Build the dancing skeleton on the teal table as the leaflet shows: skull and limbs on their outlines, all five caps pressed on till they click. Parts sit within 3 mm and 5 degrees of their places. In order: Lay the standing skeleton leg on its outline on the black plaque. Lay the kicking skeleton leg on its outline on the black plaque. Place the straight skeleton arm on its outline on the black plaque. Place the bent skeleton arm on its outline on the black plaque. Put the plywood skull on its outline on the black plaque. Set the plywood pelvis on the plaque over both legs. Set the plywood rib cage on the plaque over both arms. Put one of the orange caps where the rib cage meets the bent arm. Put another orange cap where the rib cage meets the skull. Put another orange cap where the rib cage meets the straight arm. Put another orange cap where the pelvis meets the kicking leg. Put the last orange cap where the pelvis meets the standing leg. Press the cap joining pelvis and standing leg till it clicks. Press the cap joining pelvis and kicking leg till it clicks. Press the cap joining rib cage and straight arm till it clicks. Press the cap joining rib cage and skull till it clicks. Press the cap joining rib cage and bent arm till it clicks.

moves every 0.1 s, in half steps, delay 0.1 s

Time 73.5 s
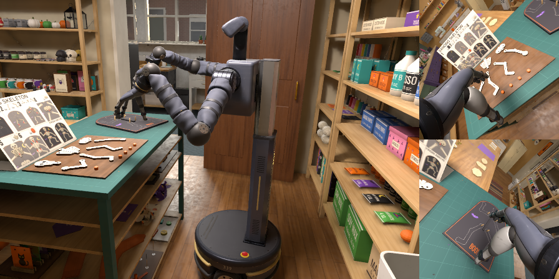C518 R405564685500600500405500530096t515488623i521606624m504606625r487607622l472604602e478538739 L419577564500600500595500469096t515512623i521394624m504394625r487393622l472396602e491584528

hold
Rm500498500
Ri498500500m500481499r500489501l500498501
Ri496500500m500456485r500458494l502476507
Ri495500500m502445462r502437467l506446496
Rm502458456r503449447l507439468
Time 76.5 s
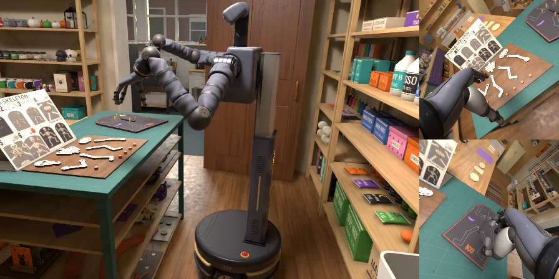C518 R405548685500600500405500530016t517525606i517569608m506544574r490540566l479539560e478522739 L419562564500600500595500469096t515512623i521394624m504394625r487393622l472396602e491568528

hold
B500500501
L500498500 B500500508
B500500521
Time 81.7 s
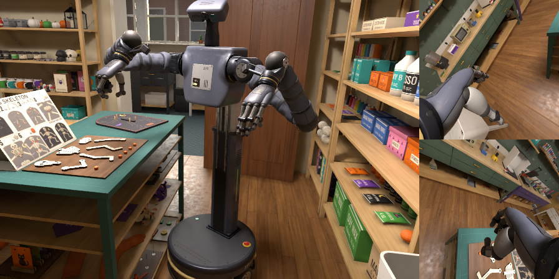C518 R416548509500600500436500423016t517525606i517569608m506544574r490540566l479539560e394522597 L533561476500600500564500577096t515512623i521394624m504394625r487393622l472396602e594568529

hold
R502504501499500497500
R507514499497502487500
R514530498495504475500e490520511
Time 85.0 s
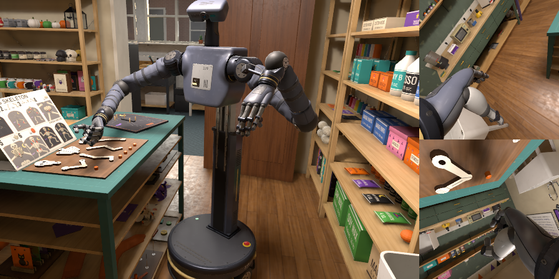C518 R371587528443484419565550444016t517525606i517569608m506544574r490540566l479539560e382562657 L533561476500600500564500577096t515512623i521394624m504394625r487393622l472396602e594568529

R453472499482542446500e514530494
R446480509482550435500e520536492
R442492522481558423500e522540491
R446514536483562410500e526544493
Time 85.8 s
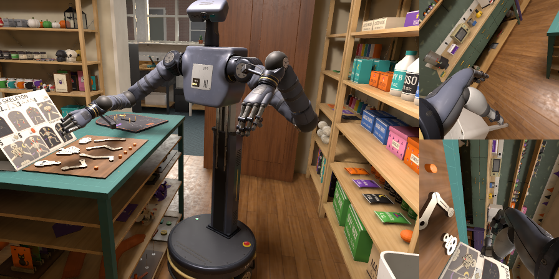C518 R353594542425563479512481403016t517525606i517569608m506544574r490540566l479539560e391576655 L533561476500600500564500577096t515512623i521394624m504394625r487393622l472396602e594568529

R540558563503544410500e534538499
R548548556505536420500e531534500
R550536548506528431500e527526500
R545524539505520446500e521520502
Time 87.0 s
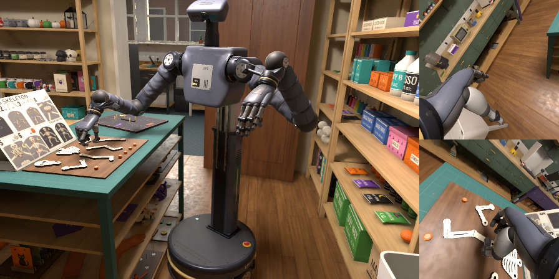C518 R371611561500600500460500408016t517525606i517569608m506544574r490540566l479539560e401588655 L533561476500600500564500577096t515512623i521394624m504394625r487393622l472396602e594568529

R500550500
R500548500
R500540500
R502532501
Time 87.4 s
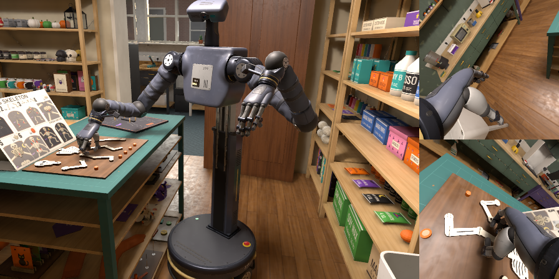C518 R371622561500600500461500408016t517525606i517569608m506544574r490540566l479539560e405591657 L533561476500600500564500577096t515512623i521394624m504394625r487393622l472396602e594568529

R501526503
R499520502
R500512500
hold
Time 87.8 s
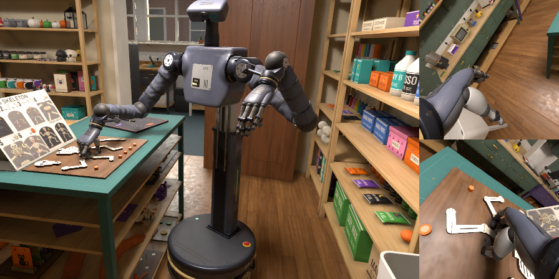C518 R371627561500600500460500408016t517525606i517569608m506544574r490540566l479539560e406592657 L533561476500600500564500577096t515512623i521394624m504394625r487393622l472396602e594568529

hold
R500500500
hold
R500502500
R500506500
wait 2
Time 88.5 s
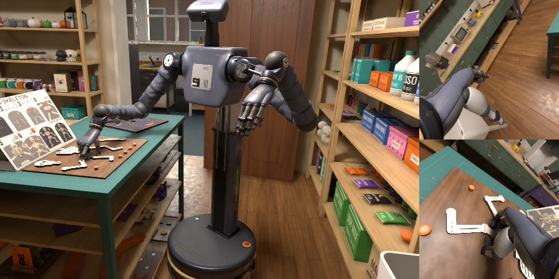C518 R371627561500600500460500408016t517525606i517569607m506544574r490540566l479539560e406592657 L533561476500600500564500577096t515512623i521394624m504394625r487393622l472396602e594568529

Rt501504500i500497501
Rt501505500i501496501
hold
Ri500496500
Ri500496500
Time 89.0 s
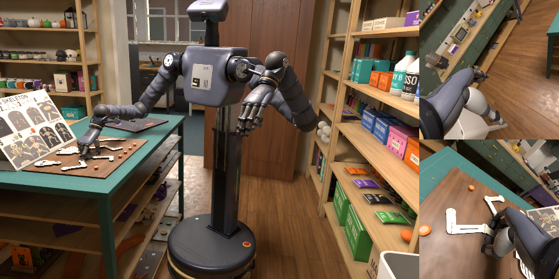C518 R371627561500600500460500408010t518529606i518565607m506544574r490540566l479539560e406592657 L533562476500600500564500577096t515512623i521394624m504394625r487393622l472396602e594568529

Rt500501500i500496500
Rt500502500i500496501
Rt500503500i500496501
Rt500504501i500496501
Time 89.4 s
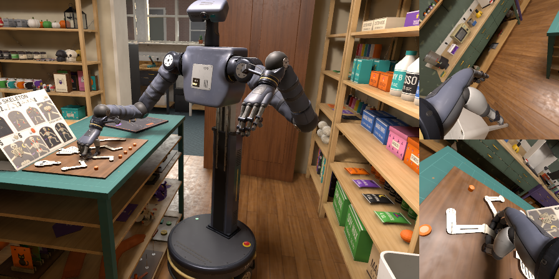C518 R371627561500600500460500408007t518531606i518562607m506543574r490540566l479539560e406592657 L533561476500600500564500577096t515512623i521394624m504394625r487393622l472396602e594568529

Rt500499500i500499500
Rt500502498i500498498m500500499r500500499l500500499
Rt501505497i501495497m500500497r500500497l500500497
R499502502t501507497i501493497l501500497
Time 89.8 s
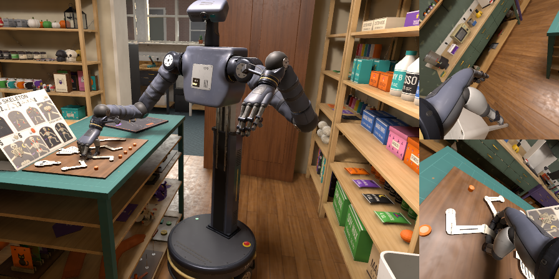C518 R371627561500600500460500408004t518532606i518560607m506543573r490540565l478539559e406592657 L533561476500600500564500577096t515512623i521394624m504394625r487393622l472396602e594568529

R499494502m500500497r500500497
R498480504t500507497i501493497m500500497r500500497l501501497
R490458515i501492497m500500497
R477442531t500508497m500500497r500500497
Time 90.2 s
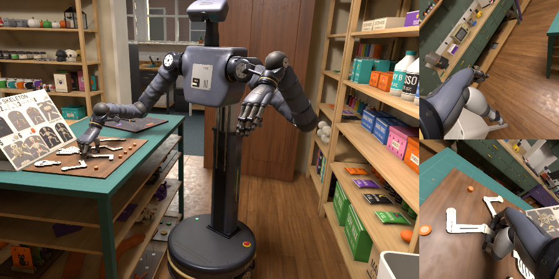C518 R370623562500600500460500408004t518533606i518560608m506544569r490540561l479540555e405591658 L533562475500600500564500577096t515512623i521394624m504394625r487393622l472396602e594568529

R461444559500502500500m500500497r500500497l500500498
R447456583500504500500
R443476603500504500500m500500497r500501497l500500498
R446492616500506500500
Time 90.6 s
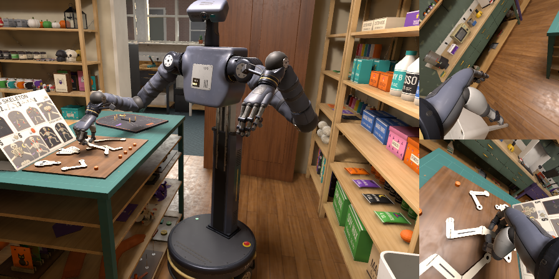C518 R360613579500600500458500409004t517533607i518559608m506544566r490540559l479540553e401584672 L533561476500600500564500577096t515512623i521394624m504394625r487393622l472396602e594568529

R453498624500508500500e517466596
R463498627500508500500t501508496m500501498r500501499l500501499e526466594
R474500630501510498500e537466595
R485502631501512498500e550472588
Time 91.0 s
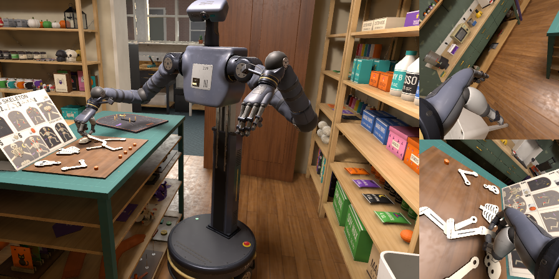C518 R352613604500600499453499412004t517533607i518559608m506544564r490541557l478541552e404578688 L533561476500600500564500577096t515512623i521394624m504394625r487393622l472396602e594568529

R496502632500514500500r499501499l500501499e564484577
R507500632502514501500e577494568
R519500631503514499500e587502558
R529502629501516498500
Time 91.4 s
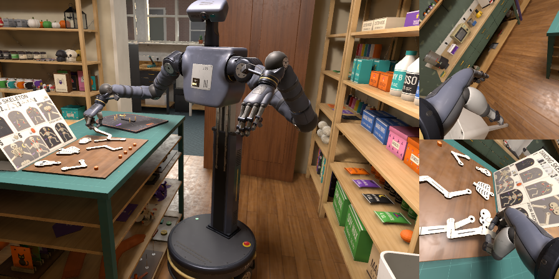C518 R351613633499600499445499417004t518533607i518559608m506545563r490542556l478542551e418574706 L533561476500600500564500577096t515512623i521394624m504394625r487393622l472396602e594568529

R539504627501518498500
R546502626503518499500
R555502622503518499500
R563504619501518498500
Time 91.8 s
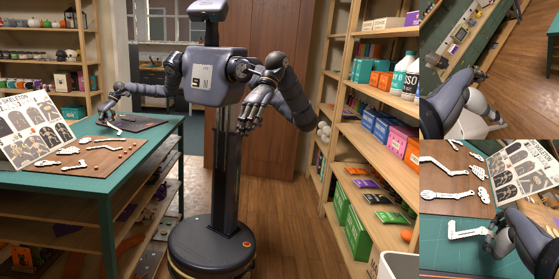C518 R362612664499600500433499426004t518533607i518559608m506545563r490542556l478542551e447574717 L533561476500600500564500577096t515512623i521394624m504394625r487393622l472396602e594568529

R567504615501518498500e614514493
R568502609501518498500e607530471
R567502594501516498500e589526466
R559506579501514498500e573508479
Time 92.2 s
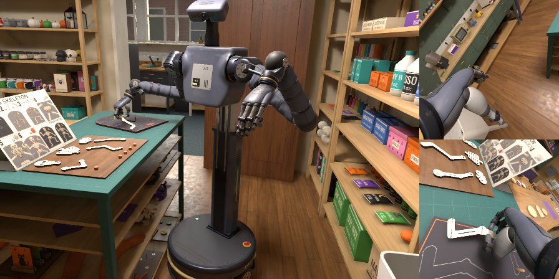C518 R374612685499600500425499434004t518533607i518559608m506545563r490542556l478542551e465577715 L533561476500600500564500577096t515512623i521394624m504394625r487393622l472396602e594568529

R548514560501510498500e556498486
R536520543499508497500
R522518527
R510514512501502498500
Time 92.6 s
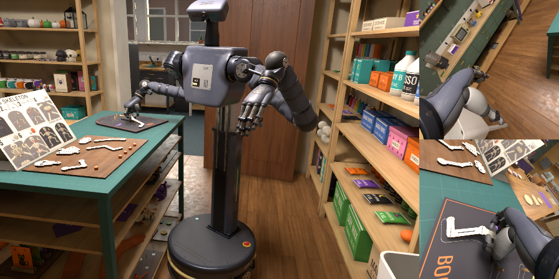C518 R384615698500600500420500440004t518533607i518559608m506545563r490542556l478542551e479578711 L533561476500600500564500577096t515512623i521394624m504394625r487393622l472396602e594568529

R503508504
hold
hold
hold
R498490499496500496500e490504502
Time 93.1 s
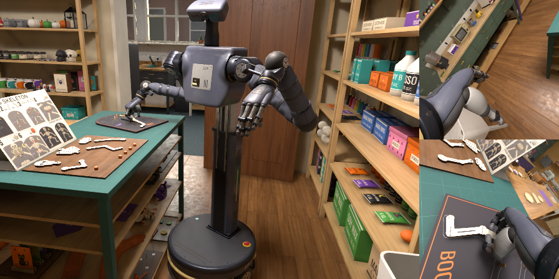C518 R385616699500600500420500440004t518533607i518559608m506545563r490542556l478542551e480578711 L533561476500600500564500577096t515512623i521394624m504394625r487393622l472396602e594568529

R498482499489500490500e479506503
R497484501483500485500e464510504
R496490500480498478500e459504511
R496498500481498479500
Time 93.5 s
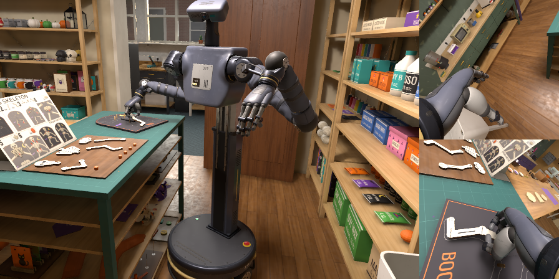C518 R385614698509599491420502440004t518533607i518559608m506545563r490542556l478542551e473579712 L533562476500600500564500577096t515512623i521394624m504394625r487393622l472396602e594568529

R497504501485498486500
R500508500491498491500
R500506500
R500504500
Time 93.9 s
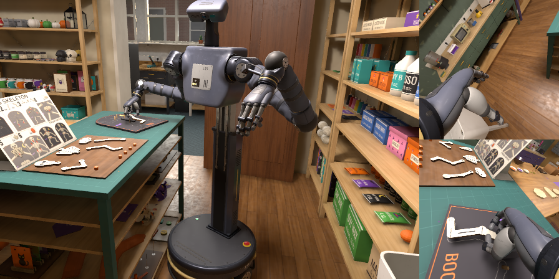C518 R385614698519596482421504439004t518533607i518559608m506545563r490542556l478542551e470579713 L533561476500600500564500577096t515512623i521394624m504394625r487393622l472396602e594568529

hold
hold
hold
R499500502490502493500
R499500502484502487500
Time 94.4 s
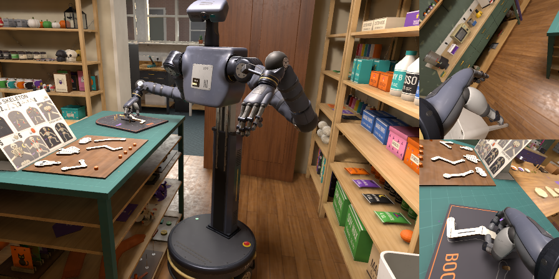C518 R385615698519596482421504439004t518533607i518559608m506545563r490542556l478542551e469579713 L533561476500600500564500577096t515512623i521394624m504394625r487393622l472396602e594568529

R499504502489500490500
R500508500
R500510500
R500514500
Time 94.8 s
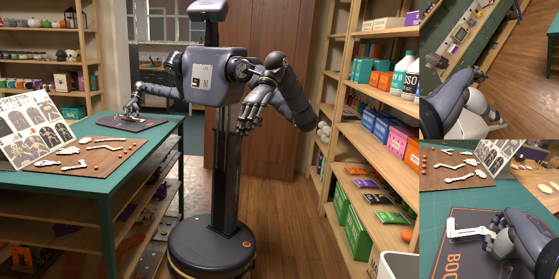C518 R385616698525593474421505439004t518533607i518559608m506545563r490542556l478542551e467579714 L533561476500600500564500577096t515512623i521394624m504394625r487393622l472396602e594568529

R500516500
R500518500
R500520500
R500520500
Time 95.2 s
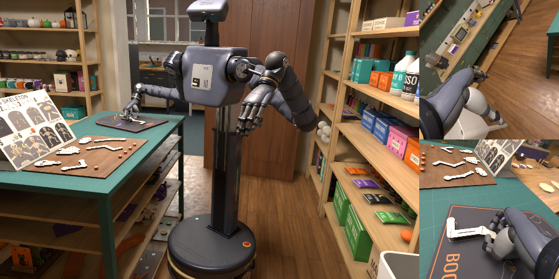C518 R385619698525593474421505439004t518533607i518559608m506545563r490542556l478542551e466580713 L533561476500600500564500577096t515512623i521394624m504394625r487393622l472396602e594568529

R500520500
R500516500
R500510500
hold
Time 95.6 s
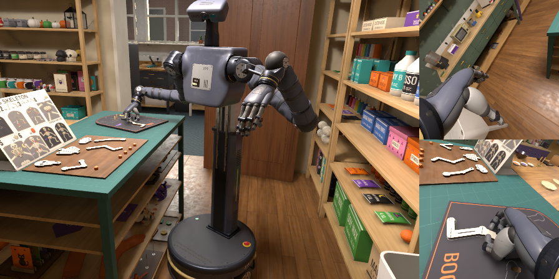C518 R385623698525593474421505439004t518533607i518559608m506545563r490542556l478542551e466581712 L533561476500600500564500577096t515512623i521394624m504394625r487393622l472396602e594568529

hold
Rt500506496i501495497r500501500
R500500500498500499500t500502499i500498499
Rt500499500i500501500r500499500
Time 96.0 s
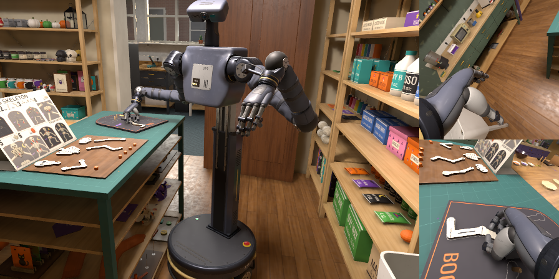C518 R385624698525593475421505439004t518533607i518559608m506545563r490542556l478542551e466581712 L533561476500600500564500577096t515512623i521394624m504394625r487393622l472396602e594568529

R500498500t500497501i500502500r500499500
R500488500t500496500i499504500
R501476498t500492501i499509500m500499504r500500503l500499501
R501462489502500501500m500500506r500499504l501498505
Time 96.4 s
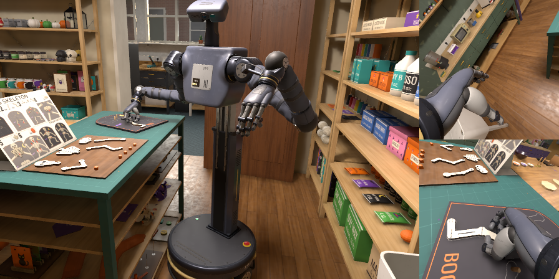C518 R385621698525593474421505439011t518528607i518564608m506544564r490541557l478542551e466580712 L533561476500600500564500577096t515512623i521394624m504394625r487393622l472396602e594568529

R499454475503498504500t499497500m500500506r500499507l500499504
R495462448503496504500t500500499m500500506l501498504
R494478419504496504500m500499505r500500504l501499504
R493492394507494508500t500500499m500499504r500500502l501499504
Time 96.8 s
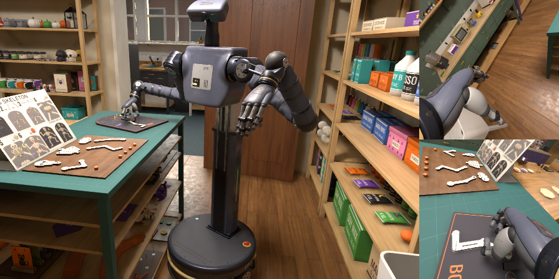C518 R384614689524594477422504437017t517525607i517569608m506544571r490540563l478539556e467579713 L533561476500600500564500577096t515512623i521394624m504394625r487393622l472396602e594568529

R493498376509492509500m500500502r500500502
R493498368508490511500r500500502
R491498368508490511500l500500501
R491498368506492510500e455532470
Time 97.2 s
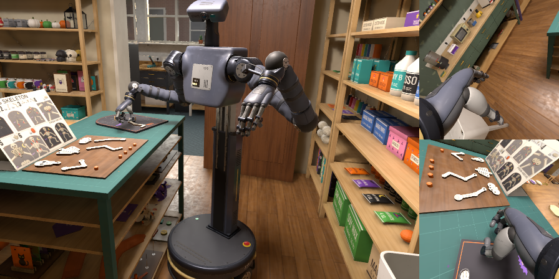C518 R382613659517597486427503432016t517525606i517569608m506543574r490540566l479539559e462585708 L533561476500600500564500577096t515512623i521394624m504394625r487393622l472396602e594568529

R493498368506492510500e447534464
R493498368508492511500e437532461
R493500368508492511500e427532454
R492500370507492513500e423532443
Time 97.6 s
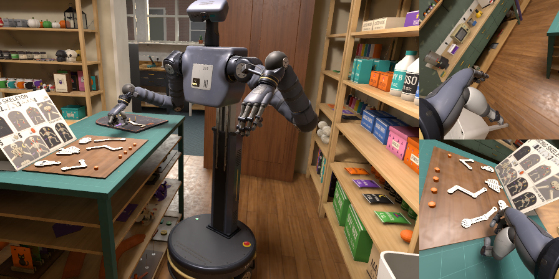C518 R380613633512599492430502428016t517525606i517569608m506544574r490540566l479539560e452591702 L533561476500600500564500577096t515512623i521394624m504394625r487393622l472396602e594568529

R493498373507492513500e424530433
R493498382506492510500e431524427
R494502396504492509500e444520429
R495512417503494508500
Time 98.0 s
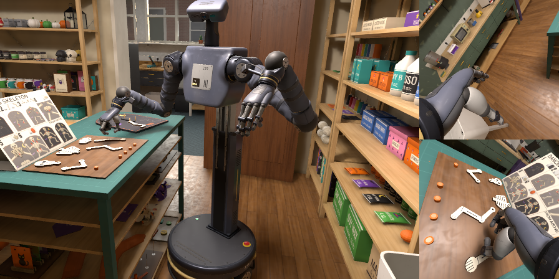C518 R378613607504600498435501424016t517525606i517569608m506544574r490540566l479539560e435597688 L533561476500600500564500577096t515512623i521394624m504394625r487393622l472396602e594568529

R499522436502496505500
R500530460501496503500
R500534478501498503500
R500526491
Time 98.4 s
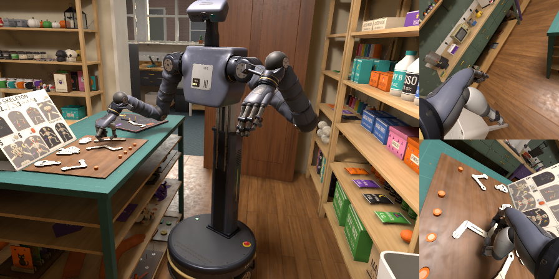C518 R378619594500600501437500422016t517525606i517569608m506544574r490540566l479539560e430600677 L533561476500600500564500577096t515512623i521394624m504394625r487393622l472396602e594568529

R499516497
hold
hold
hold
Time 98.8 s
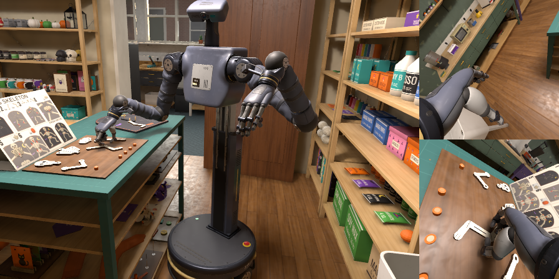C518 R378621594500600500437500422016t517525606i517569608m506544574r490540566l479539560e431601677 L533561476500600500564500577096t515512623i521394624m504394625r487393622l472396602e594568529

R500512500
R500526500
R502528501
R502522501
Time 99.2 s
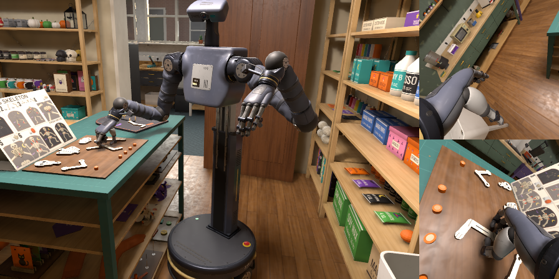C518 R378626594500600500437500422016t517525606i517569608m506544574r490540566l479539560e433601677 L533561476500600500564500577096t515512623i521394624m504394625r487393622l472396602e594568529

R499514502
hold
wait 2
Rt500505500i500496500
hold
